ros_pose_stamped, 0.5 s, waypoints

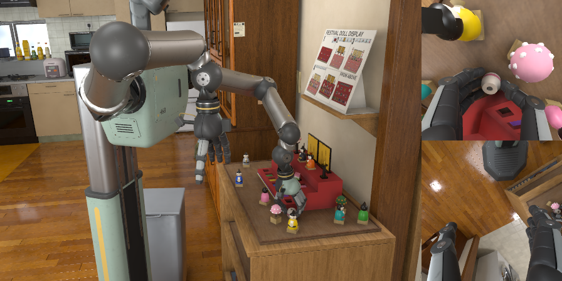R 337 -186 369, 0 0 -100, 0 100 0, 126, tips 0 -75 145, 23 74 147, 0 74 147, -23 74 147. L 483 248 37, 14 10 -99, -97 20 -12, 30, tips 0 23 144, 23 -21 146, 0 -25 146, -23 -21 146. Base. Camera 675 -1021 727, -35 88 -30, 93 36 -4
right_pose: {position: {x: 0.3366, y: -0.1864, z: 0.3692}, orientation: {x: 0.000, y: -1.000, z: 0.000, w: 0.001}}
right_gripper: {position: 0.1261}
right_thumb: {thumb_x: 0.0000, thumb_y: -0.0753, thumb_z: 0.1451}
right_index: {index_x: 0.0230, index_y: 0.0736, index_z: 0.1467}
right_middle: {middle_x: 0.0000, middle_y: 0.0736, middle_z: 0.1467}
right_ring: {ring_x: -0.0230, ring_y: 0.0736, ring_z: 0.1467}
left_pose: {position: {x: 0.4826, y: 0.2484, z: 0.0374}, orientation: {x: -0.631, y: 0.771, z: -0.006, w: 0.085}}
left_gripper: {position: 0.0304}
left_thumb: {thumb_x: 0.0000, thumb_y: 0.0232, thumb_z: 0.1443}
left_index: {index_x: 0.0230, index_y: -0.0209, index_z: 0.1458}
left_middle: {middle_x: 0.0000, middle_y: -0.0248, middle_z: 0.1465}
left_ring: {ring_x: -0.0230, ring_y: -0.0210, ring_z: 0.1460}
base: {forward: 0.0000, left: 0.0000, turn_left: 0.000}

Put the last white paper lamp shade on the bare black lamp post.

right_pose: {position: {x: 0.3365, y: -0.1865, z: 0.3692}, orientation: {x: 0.000, y: -1.000, z: 0.000, w: 0.001}}
left_pose: {position: {x: 0.4901, y: 0.2603, z: 0.0956}, orientation: {x: -0.645, y: 0.760, z: -0.006, w: 0.081}}
left_gripper: {position: 0.0155}
left_thumb: {thumb_x: 0.0000, thumb_y: 0.0213, thumb_z: 0.1438}
left_index: {index_x: 0.0230, index_y: -0.0207, index_z: 0.1459}
left_middle: {middle_x: 0.0000, middle_y: -0.0207, middle_z: 0.1455}
left_ring: {ring_x: -0.0230, ring_y: -0.0207, ring_z: 0.1460}
base: {forward: 0.0001, left: 0.0000, turn_left: 0.000}
